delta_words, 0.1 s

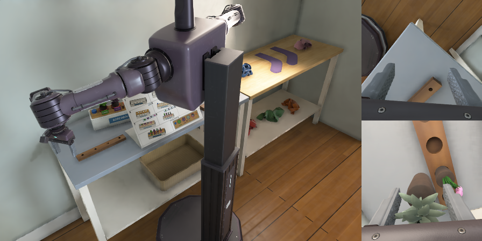R 82 824 1665, 0 100 1, 40 1 -92, 59. L -542 828 917, 0 100 0, -96 0 29, 75. Base. Camera 985, -2 59 81, 100 4 0

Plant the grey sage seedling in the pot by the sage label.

R left 59 up 8 near 18 tipaway 0 close 4 L right 0 B500500500
